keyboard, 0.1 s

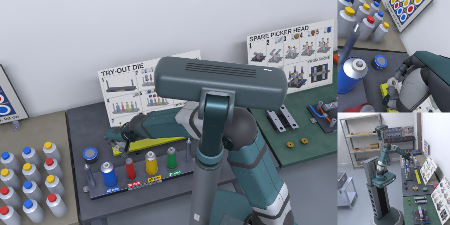R -199 1033 678, -1 100 1, -82 -1 57, 8, tips 17 31 106, 18 64 107, 6 44 63. Base. Camera 1166, -1 77 63, 100 1 0

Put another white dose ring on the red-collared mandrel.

> d13 r5 s13 x8
